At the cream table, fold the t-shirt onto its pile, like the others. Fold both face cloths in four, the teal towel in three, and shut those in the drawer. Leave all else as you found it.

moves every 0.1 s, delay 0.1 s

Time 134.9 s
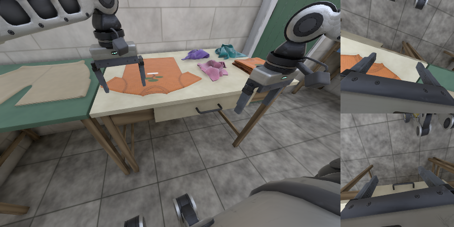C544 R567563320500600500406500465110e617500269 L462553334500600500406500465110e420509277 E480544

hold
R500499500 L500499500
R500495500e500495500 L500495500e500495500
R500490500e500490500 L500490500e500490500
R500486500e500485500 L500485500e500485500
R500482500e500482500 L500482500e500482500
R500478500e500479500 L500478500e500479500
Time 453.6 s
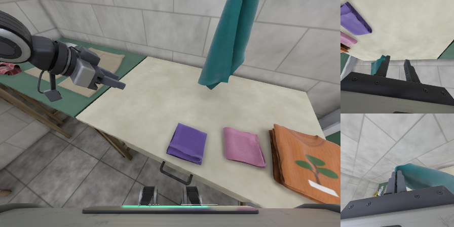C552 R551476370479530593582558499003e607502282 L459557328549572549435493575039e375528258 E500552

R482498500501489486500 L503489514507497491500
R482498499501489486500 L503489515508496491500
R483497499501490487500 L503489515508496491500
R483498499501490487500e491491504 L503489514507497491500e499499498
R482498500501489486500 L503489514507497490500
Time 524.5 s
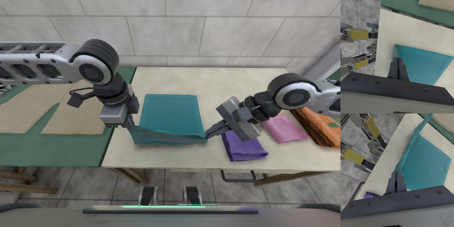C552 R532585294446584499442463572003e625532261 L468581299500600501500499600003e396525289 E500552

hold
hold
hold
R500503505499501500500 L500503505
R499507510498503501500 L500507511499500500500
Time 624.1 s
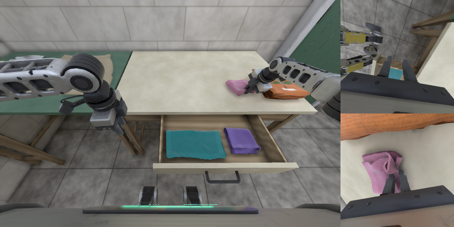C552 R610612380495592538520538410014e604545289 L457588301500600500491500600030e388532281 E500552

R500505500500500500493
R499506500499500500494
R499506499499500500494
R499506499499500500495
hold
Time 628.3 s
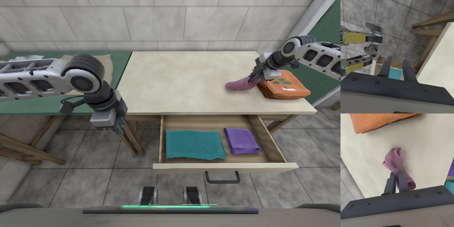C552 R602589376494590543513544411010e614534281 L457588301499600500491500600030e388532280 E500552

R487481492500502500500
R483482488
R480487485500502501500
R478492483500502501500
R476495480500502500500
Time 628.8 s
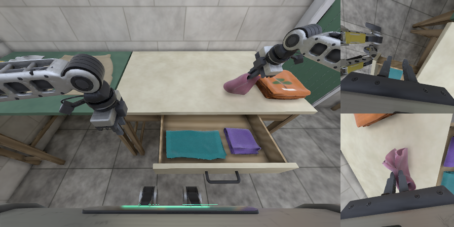C552 R593581369495590544510544411010e617531276 L457588301499600500491500600030e388532280 E500552

R474497478500502500500
R473498478500502501500
R474498477500502501500
R474499477500502500500
R475499477
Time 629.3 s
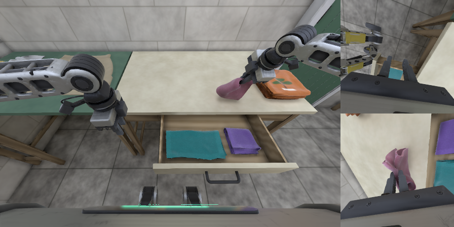C552 R579580357497590544507545411009e620531272 L457588301499600500491500600030e388532280 E500552

R475500476499502500500
R475501475
R475502475500502501500e501496499
R476503474500502501500e500498499
R476502474500502500500e499499502
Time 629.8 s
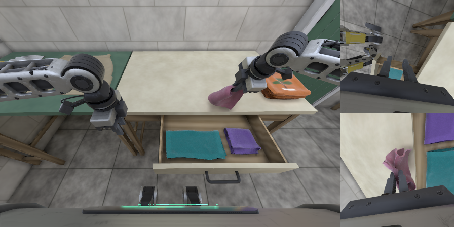C552 R566581343498590544504544410009e621530271 L457589301499600500491500600030e388532280 E500552

R477503475500502500500e497502504
R479504478e498503504
R480506479500502501500
R481511482
R482517484499501500500
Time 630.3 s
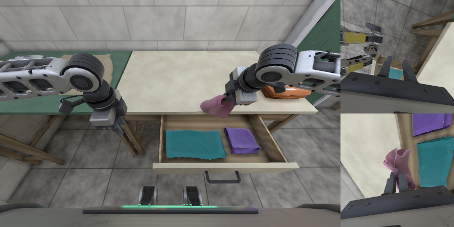C552 R554583331499589545501545411009e619531274 L457588301499600500491500600030e388532280 E500552

R485525487
R489531490
R493533495
R497531499
R499526501
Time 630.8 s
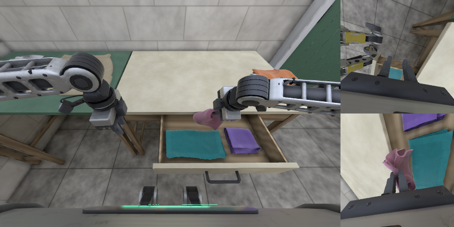C552 R549599327499590544502544410009e616538277 L457588301499600500491500600030e388532280 E500552

R499519501
R500510501
hold
hold
hold
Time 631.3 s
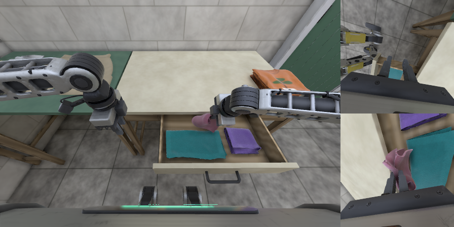C552 R549604328499590544502544410009e615541277 L457588301499600500491500600030e388532280 E500552

hold
hold
hold
hold
R500502503
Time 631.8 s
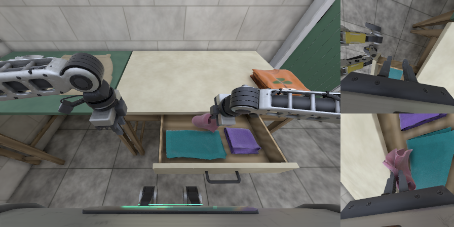C552 R549604328499590544502544410009e615541277 L457588301499600500491500600030e388532280 E500552

R500505506
R500509508
R500512508
R499513504
R500512500
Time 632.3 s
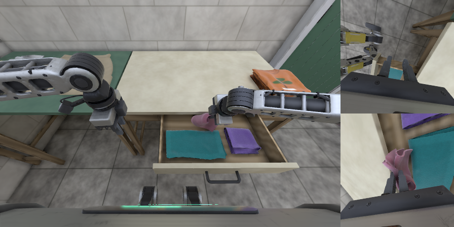C552 R549609331499590544502544410009e614543279 L457588301499600500491500600030e388532280 E500552

R500510493
R500508486e502501496
R500505484499500500500
R500505484
R501506485498500500500
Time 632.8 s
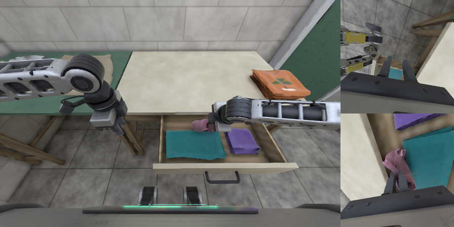C552 R549614325499590543502543410009e615545277 L457589301499600500491500600030e388532280 E500552

R500506484497500500500
R500506485497501500500
R500507485497501500500
R501508486497500500500
R501508486496500500500
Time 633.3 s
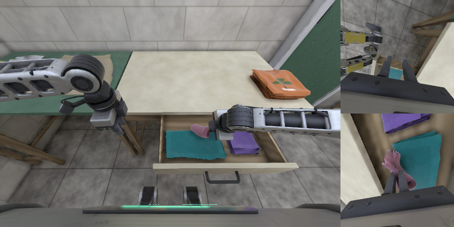C552 R549617316500592539502539408009e616546275 L457588301499600500491500600030e388532280 E500552

R500508486496500500500
R500509487495500500500
R500510487495500500500
R500510488494501500500
R500510488493501500500
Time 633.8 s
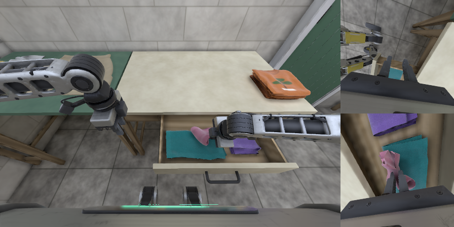C552 R549622309500595531502531405009e616548274 L457588301499600500491500600030e388532280 E500552

R500511488493500500500
R500509490495500500500
R500507494496500500500
R500503497
R500501499
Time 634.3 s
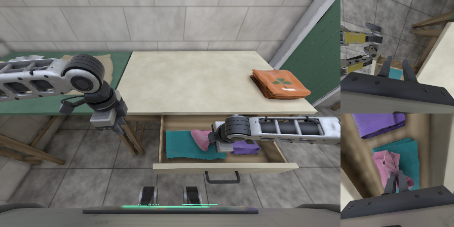C552 R549626305500597523502523403009e615549274 L457588301499600500491500600030e388532280 E500552

hold
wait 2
R500502498499500500500
R500505496498500500500
R500508495496500501500
R500509494495500501500
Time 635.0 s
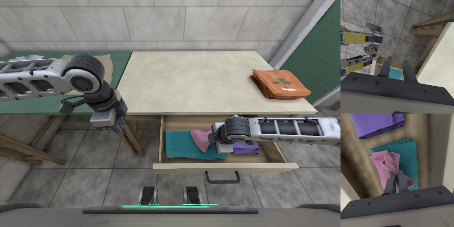C552 R549628304500598521502521402009e615550274 L457588301499600500491500600030e388532280 E500552

R500510493495500500500
R500511493495500500500e497501504
R500512494495500500500
R500511495495500500500
R500512494494500500500
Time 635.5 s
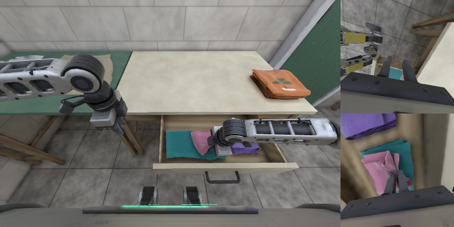C552 R549634301499599513502513401009e613551275 L457588301499600500491500600030e388532280 E500552

R500512496494500500500
R500510497
R501507498497500500500
hold
hold
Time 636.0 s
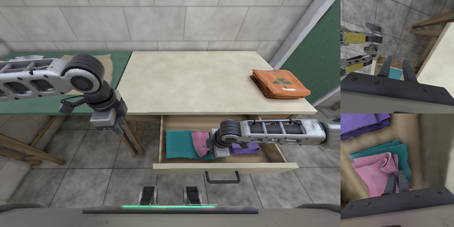C552 R550638299499600505502506400009e612553276 L457588301499600500491500600030e388532280 E500552

R500502500
hold
R501502499500500500511
R501500498499500499500
R501498496497500499525
R501497495
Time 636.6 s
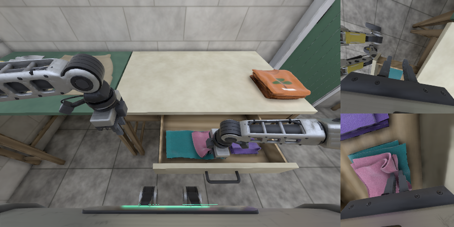C552 R550638299500600504502504400009e612553277 L457588301499600500491500600030e388532280 E500552

R503497493497500500527
R504498492497500500500
R505498492497500500500
R505498490
R506499490499500500497
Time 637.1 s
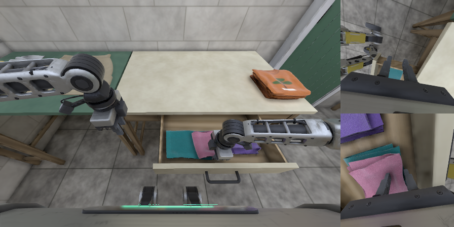C552 R552636294500600500502500400036e614551274 L457588301499600500491500600030e388532280 E500552

R507499491
R506499491500500500496
R505497493
R504493496
R503485500
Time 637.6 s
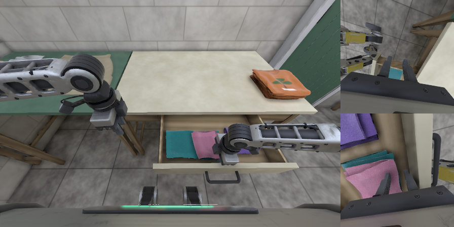C552 R555635290500600500502500400032e617550271 L457588301499600500491500600030e388532280 E500552

R502478502
R501470506501500500500
R501465510502500499500
R501464515505500500500
R501466519508500500500
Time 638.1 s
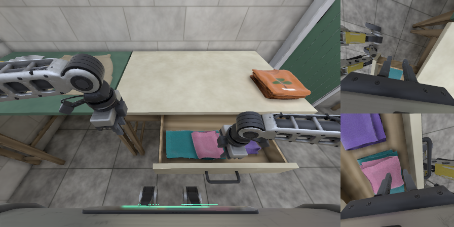C552 R555618295500600504502504400032e620543269 L457588301499600500491500600030e388532280 E500552

R502472521511500500500e503486498
R502479521512500500500
R501489514508500500500
hold
hold
